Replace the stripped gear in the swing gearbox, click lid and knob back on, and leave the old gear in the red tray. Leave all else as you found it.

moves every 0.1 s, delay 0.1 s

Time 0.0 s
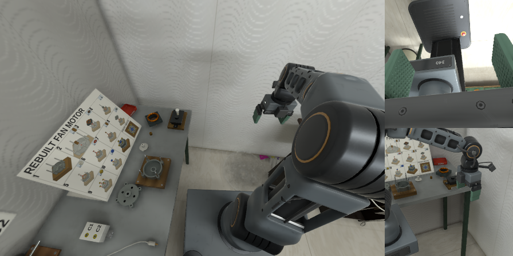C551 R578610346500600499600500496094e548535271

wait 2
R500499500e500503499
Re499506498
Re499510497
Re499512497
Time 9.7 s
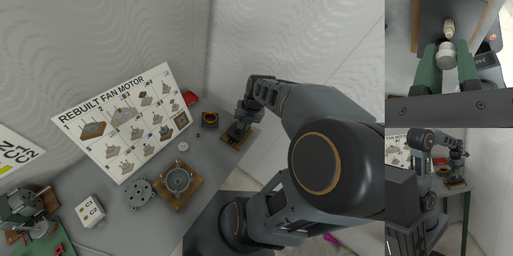C551 R553616344501600502596500471020e544534265

R458507483500512501500
R453511488500511501500
R452515491499510501500
R455522495499510501500
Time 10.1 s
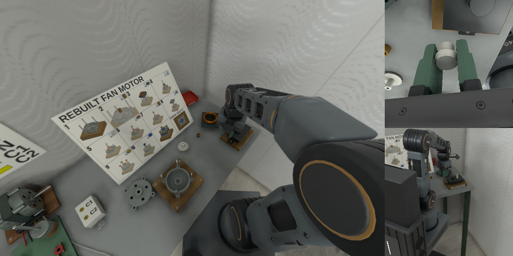C551 R535620337501600502589500454020e543534260

R461528500500511500500
R472531505500510500500
R484530507500508501500
R493523505
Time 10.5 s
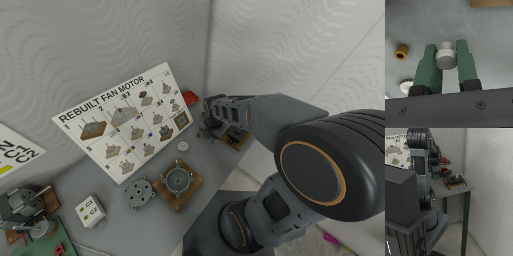C551 R521632338502600501581499442020e541534268

R498513502500501501516
R500506500500500500500
hold
hold
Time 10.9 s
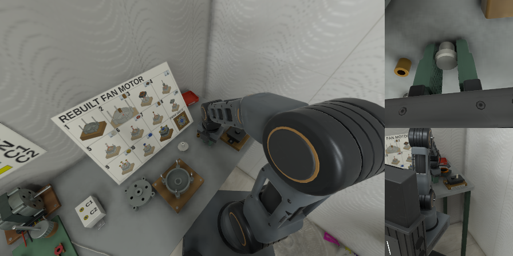C551 R520637338501600501580499440022e539535273

hold
hold
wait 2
R501488500
R503476501500501500500
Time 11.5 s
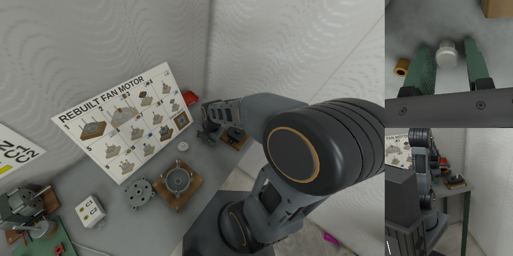C551 R520637338501600501580499440036e539535273

R512468502
R522466505500502500500
R533471507500503501500
R541480508500503500500
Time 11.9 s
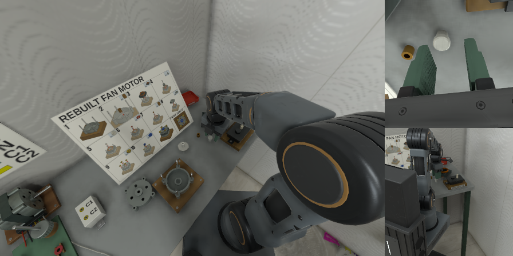C551 R524625339501600501579500438036e542534266

R544489509499502500500
R545495509499502500500
R542503509500503500500
R535509507500503500500
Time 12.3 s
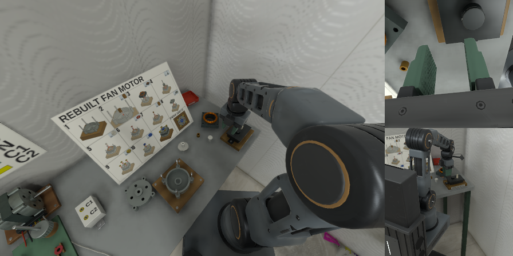C551 R543618343500600500576500435036e543534265

R520514504
R507516502500501499500
R501512501
hold
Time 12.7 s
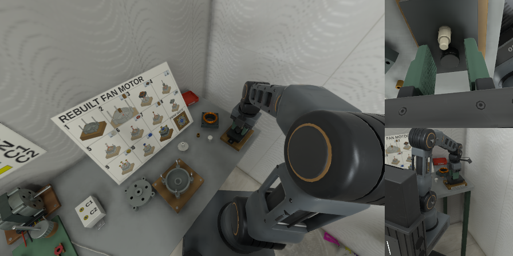C551 R552623345500600500574500433036e544535270

hold
R499500500500500500464
hold
hold
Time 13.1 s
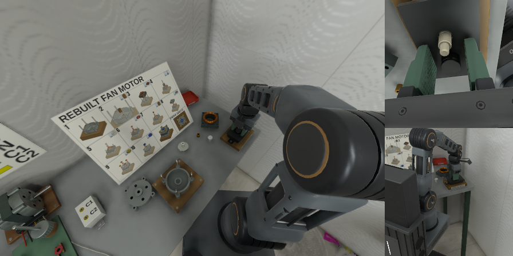C551 R552625345500600500574500433036e544535270

hold
R500500500
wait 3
R500496500
R500491500
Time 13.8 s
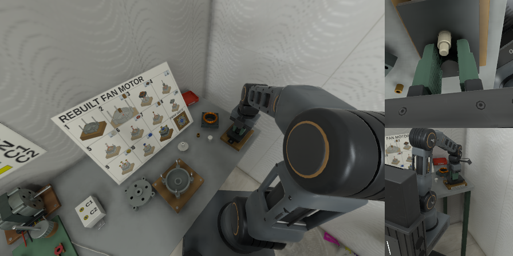C551 R552625345500600500574500433021e544535270

R500486500
R500486500
R500482500
R500479499
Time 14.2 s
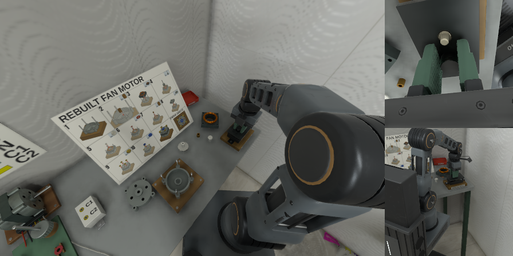C551 R552620345500600500574500433021e544534268

R500486500
R500495500
hold
R500500500
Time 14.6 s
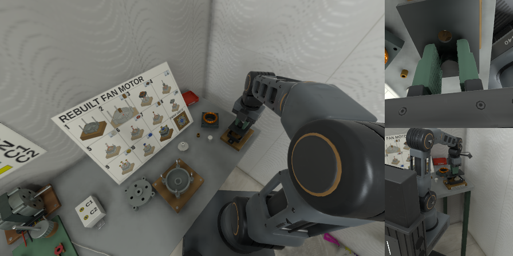C551 R552614345500600500574500433021e544534265

R499500499
R492498492
R484497482
R477499473
R472504467
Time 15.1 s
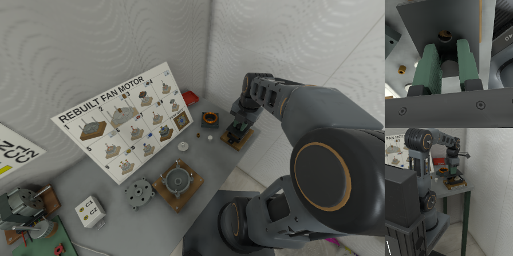C551 R549613341500600500574500433021e543534261

R470511465
R471518467
R475526472
R480532477
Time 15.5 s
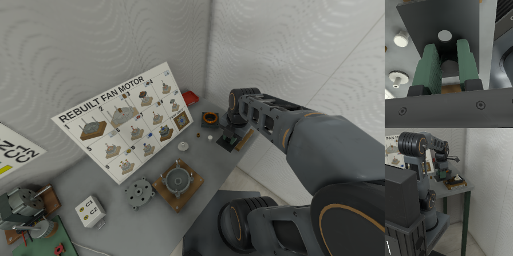C551 R537618327501600500574500433021e544535249

R487533485
R493529492
R497520498
R499513500500500500516
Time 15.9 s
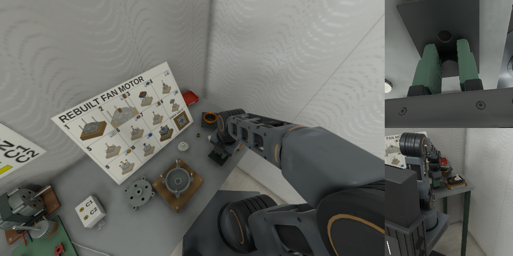C551 R530631320501600500574500433021e545535250

R500506500
hold
hold
hold
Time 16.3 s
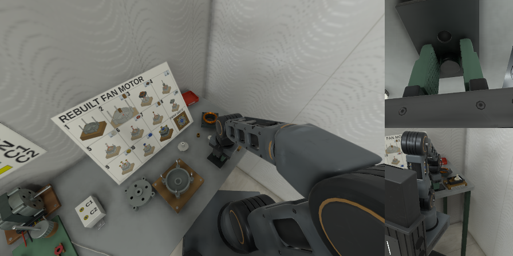C551 R530635320501600500574500433032e545535253

hold
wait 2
R502488502500500500495
R505477505
R514472515
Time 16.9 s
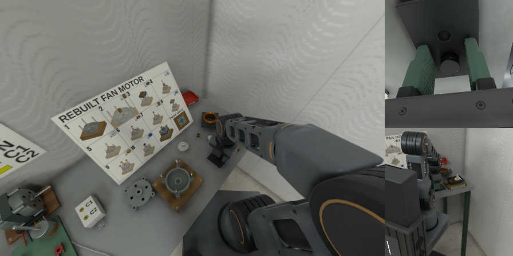C551 R530633320501600500574499433037e545535251

R522475525
R528481532500500500495
R530487534
R532492536
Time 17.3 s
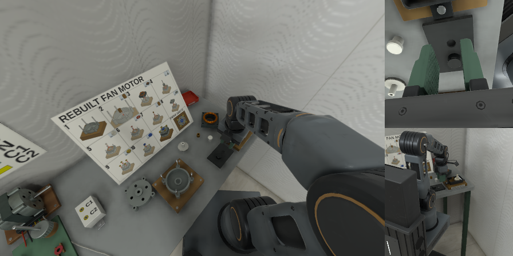C551 R539622330500600500574500433027e544534253

R532496536
R529500534
R525504529
R515510518
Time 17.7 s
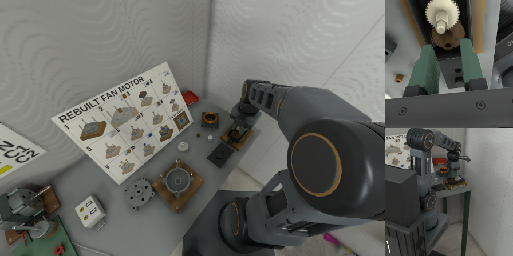C551 R552620344500600500574500433027e544534267

R506515507
R500511501
R500504500
hold
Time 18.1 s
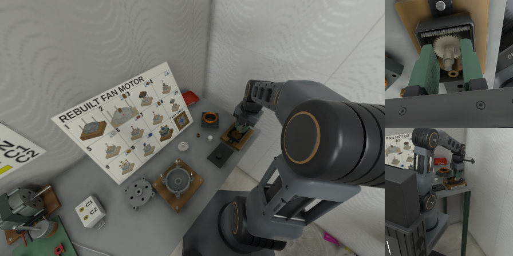C551 R556624349500600500574500433027e545535274

R500500500500500500495
hold
hold
hold
R500500500500500500495
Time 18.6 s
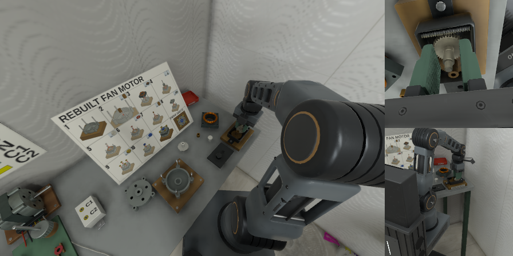C551 R556625349500600500574500433022e545535274

hold
R500500500500500500495
hold
R500500500500500500496
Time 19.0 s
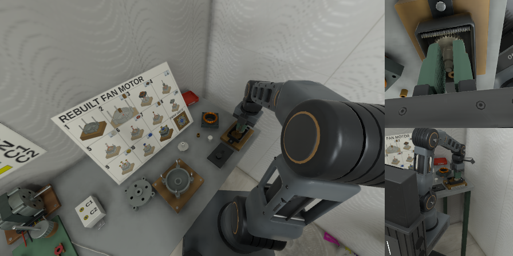C551 R556625349500600500574500433012e545535274

hold
hold
hold
R500492500500500500497
R500485500
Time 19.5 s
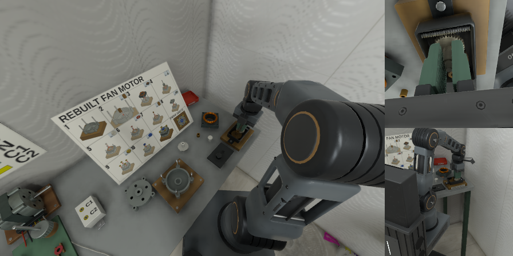C551 R556625349500600500574500433011e545535274

R500482500
R500484500
R500490500
hold
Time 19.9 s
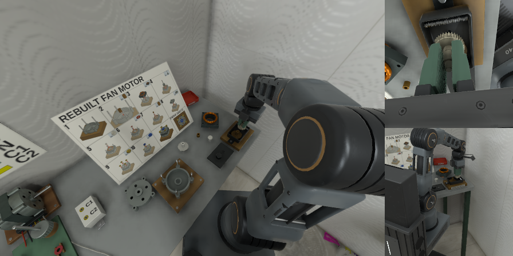C551 R556618349500600500574500433011e545535271

hold
R494498514
R488497529
R484505540
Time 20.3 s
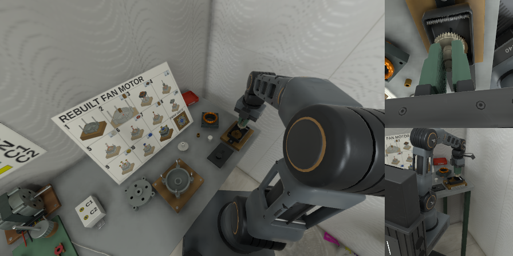C551 R555617351500600500574500433011e545535273

R483516543
R486527535
R491532523
R496526510
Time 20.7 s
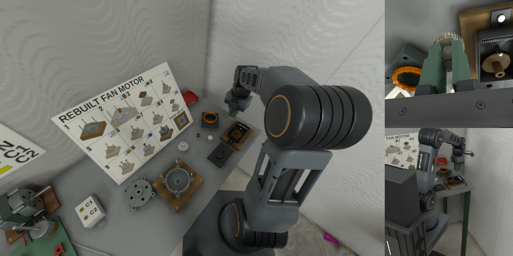C551 R549623367500600499574499433011e545540289

R499517503500500500517
R500508500
hold
hold
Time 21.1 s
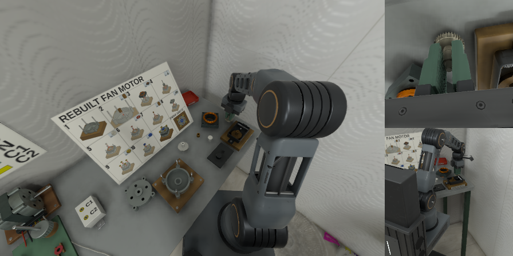C551 R548631370500600499574499433011e544542295

hold
hold
hold
hold
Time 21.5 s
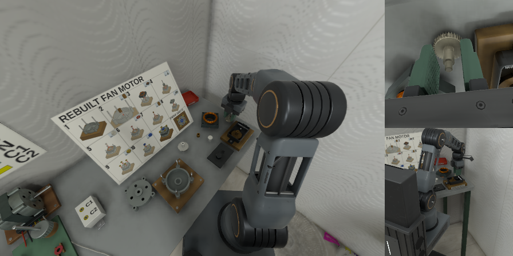C551 R548631370500600500574499433028e544542295

R500487499501500500500
R501474495503500498496
R503470480505500496500
R505475464507500494500
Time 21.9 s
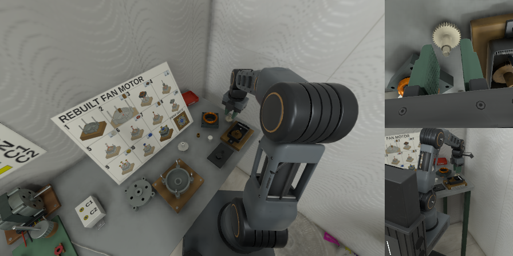C551 R548624369502600503574500433028e544540291

R506484454508500493500
R506494452507500493500
R505508459507500493500
R504518470507500493500
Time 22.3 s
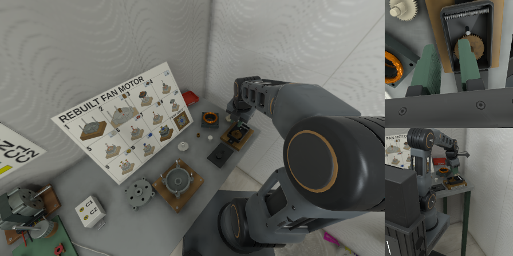C551 R550618350512598514574501433024e543534268

R502522485
R501520495
R500512500
R500504500
